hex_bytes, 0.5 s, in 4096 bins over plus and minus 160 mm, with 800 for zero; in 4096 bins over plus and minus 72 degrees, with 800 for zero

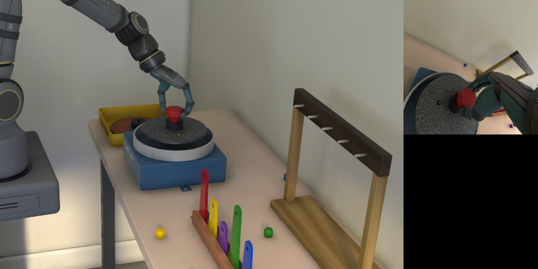R -36 587 1489, 0 100 1, 96 0 -29, 34, tips 7 16 104, 19 63 106, 4 63 106. Base. Camera 742, 2 40 92, 100 -5 0

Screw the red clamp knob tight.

8077FF7F7805803982C0E80B80D7F37F87F47F4800800800800800800
